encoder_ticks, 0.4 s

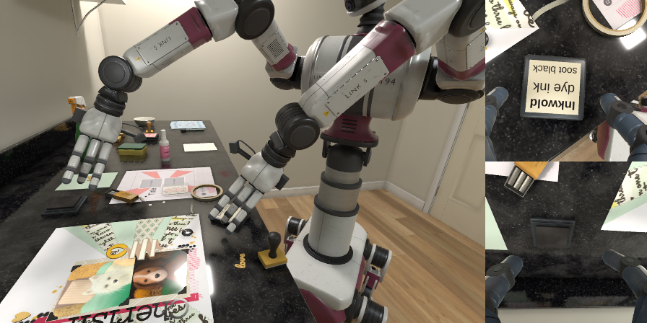R joints 119 -7 -42 79 -119 33 67, 665 -473 106, 37 -25 -90, 56 83 0, 85, tips 0 -56 145, 23 101 131, 0 46 147, -23 103 129. L joints 119 -10 40 90 -22 -16 51, 486 -154 36, 5 -48 -87, -99 -11 0, 97, tips 0 46 146, 23 -100 132, 0 -69 146, -23 -100 132. Torso joints 249. Camera 926 113 341, -80 -48 -36, -53 85 4
3399,1972,1566,2946,692,2425,2813,85,0,-56,145,23,101,131,0,46,147,-23,103,129,3398,1935,2499,3075,1793,1870,2627,97,0,46,146,23,-100,132,0,-69,146,-23,-100,132,249

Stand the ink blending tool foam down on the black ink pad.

3568,1945,1692,3104,692,2393,2580,66,0,-43,145,23,103,129,0,40,146,-23,103,129,3509,2017,2518,3193,1804,1852,2624,103,0,58,145,23,-103,129,0,-62,146,-23,-102,129,247
